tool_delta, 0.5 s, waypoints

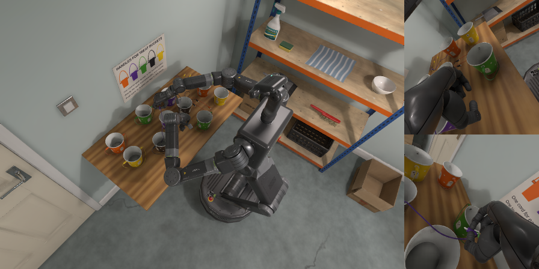R -199 1195 911, -17 98 -4, -96 -18 -23, 0, tips 18 36 106, 19 54 108, 6 45 62, -10 43 56, -22 42 51. L -25 1205 787, 5 100 -2, -45 0 -89, 12, tips 17 -28 106, 17 -66 108, 7 -43 74, -10 -40 66, -21 -39 60. Base. Camera 2143, 6 85 52, 100 -7 0

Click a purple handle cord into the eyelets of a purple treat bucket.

R500500499500500500501t501512495i503485488m500500501r500499501l500500500 L500500500i500499500m500500500r500500499l500500500 B500500500
